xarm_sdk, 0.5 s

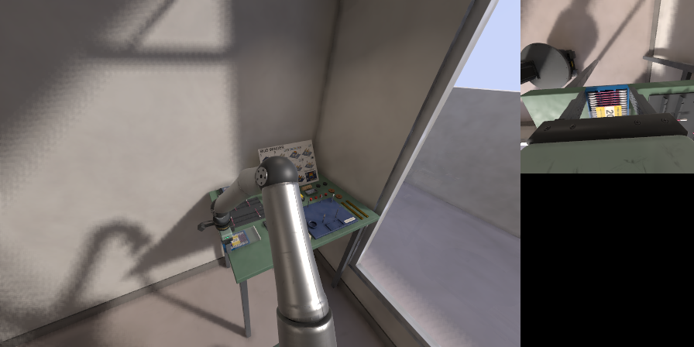R 548 46 16, 0 0 -100, 100 1 0, 79. Base. Camera 14 113 719, 77 -35 -53, -41 -91 0
arm.set_servo_cartesian([548.4, 46.0, 16.2, 179.7, -0.1, 90.8])
arm.set_gripper_position(607)
base.move(0.0, 0.0, 0.0)

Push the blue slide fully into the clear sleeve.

arm.set_servo_cartesian([548.9, 34.0, 16.2, 179.9, 0.3, 90.8])
arm.set_gripper_position(723)
base.move(0.1, 0.0, 0.0)
